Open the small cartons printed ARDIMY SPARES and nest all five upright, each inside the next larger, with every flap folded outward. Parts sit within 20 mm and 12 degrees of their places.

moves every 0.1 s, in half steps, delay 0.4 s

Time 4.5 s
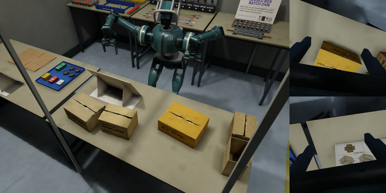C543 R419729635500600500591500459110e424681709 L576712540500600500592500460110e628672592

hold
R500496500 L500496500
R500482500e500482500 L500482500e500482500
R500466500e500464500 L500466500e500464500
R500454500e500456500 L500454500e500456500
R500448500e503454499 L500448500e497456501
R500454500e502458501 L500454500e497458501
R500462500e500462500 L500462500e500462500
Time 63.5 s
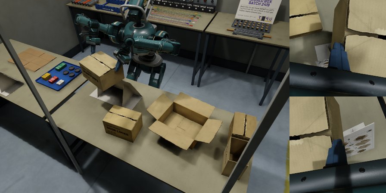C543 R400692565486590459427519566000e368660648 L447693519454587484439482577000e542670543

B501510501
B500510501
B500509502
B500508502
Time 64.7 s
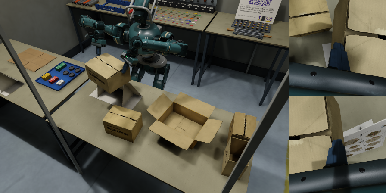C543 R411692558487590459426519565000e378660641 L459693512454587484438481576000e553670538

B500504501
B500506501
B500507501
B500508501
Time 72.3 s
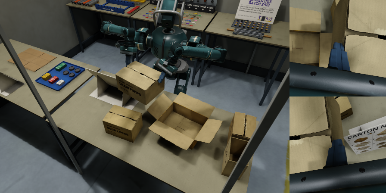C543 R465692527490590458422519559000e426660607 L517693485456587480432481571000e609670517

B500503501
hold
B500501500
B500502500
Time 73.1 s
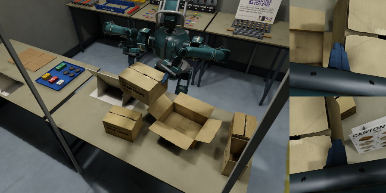C543 R469692525490590458421519559000e430660605 L521693483456587480432482571000e613670515

B500508502
B500509502
B500510502
B500510502
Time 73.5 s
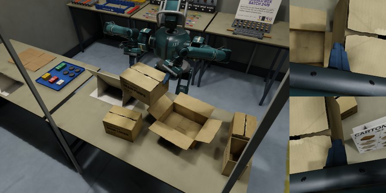C543 R472692523490590458421519559000e432660603 L523693482456587480432482571000e615670515

B501510502
B501510501
B500509501
B500508502
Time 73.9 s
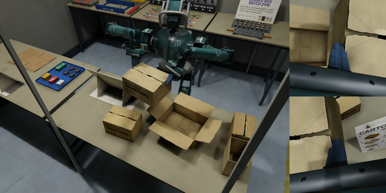C543 R476692521490590458421519558000e436660601 L528693480456587480431482570000e620670513

B500507502
B500506501
B500504500
B500503500
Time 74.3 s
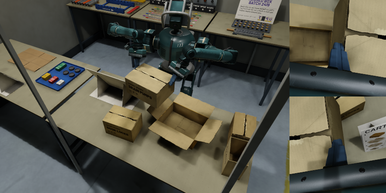C543 R480692519490590458421519558000e440660599 L532694478456587480431481570000e624670512

hold
hold
B500502501
B500504501
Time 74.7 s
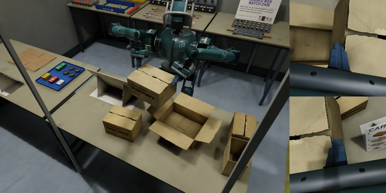C543 R483692518490590458420519558000e442660597 L535693477456587480431481570000e627670511

B500505501
B500506501
B500508502
B500509502
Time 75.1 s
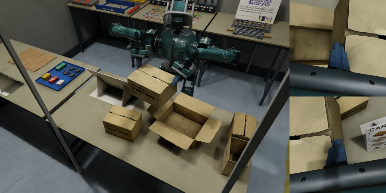C543 R483692517491590457420519557000e443660597 L536693477456587479431482570000e628670511

B500509502
B501510501
B501510502
B500510502
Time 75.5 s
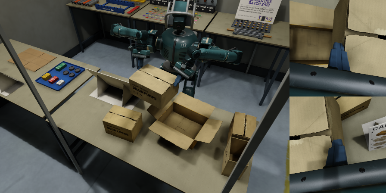C543 R486692516491590457420519557000e446660595 L539693475456587479430482569000e631670510

B500509502
B500509501
B500508501
B500507501
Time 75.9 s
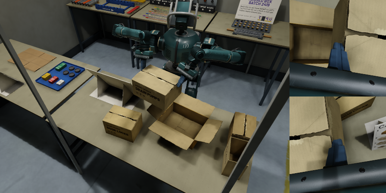C543 R491692514491590457420519557000e450660593 L544693473456587479430481569000e635670508

B500505501
B500504501
B500503501
hold
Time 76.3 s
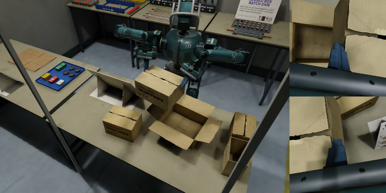C543 R495692512491590457419519556000e453660591 L548693472456587479430481569000e639670507

hold
B500502500
B500504501
B500505501
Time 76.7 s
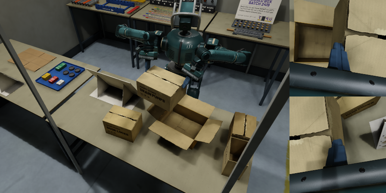C543 R497692511491590457419519556000e455660589 L550693471456587479430481568000e641670507

B500506501
B500507501
B500508502
B500509502
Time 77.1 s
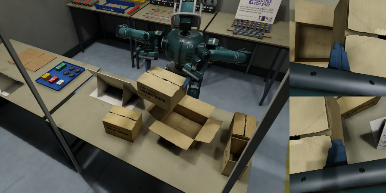C543 R498692510491590457419519556000e456660589 L551693471456587479429482568000e642670506

B501510502
B501510502
R515498492497496495500 B500510502
B500510502
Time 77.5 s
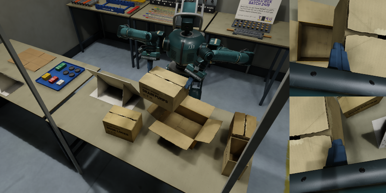C543 R501692509491590457419519556000e459660587 L555693469456587478429481568000e645670505

B500510501
B500509501
B500508502
B500508502
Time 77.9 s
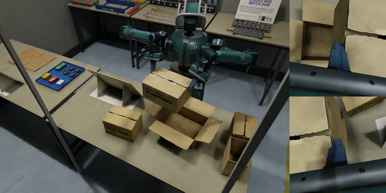C543 R506692506492590458419519555000e463660585 L559694467457587478429481568000e650670504

B500507501
B500506501
B500504501
B500503501
